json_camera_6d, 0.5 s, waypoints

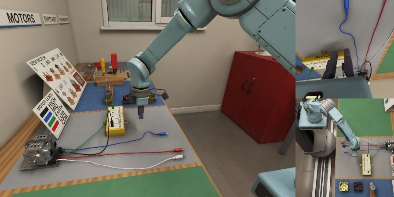R -27 66 631, -2 92 40, 23 39 -89, 18. Camera 1231, 1 -90 -44
{"arm": {"position": [-0.027, 0.066, 0.631], "rotation": [0.974, -0.071, 0.217, 0.227, 0.390, -0.892], "gripper": 0.018}}

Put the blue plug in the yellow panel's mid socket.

{"arm": {"position": [0.040, 0.099, 0.624], "rotation": [0.862, -0.498, -0.094, 0.146, 0.422, -0.895], "gripper": 0.018}}
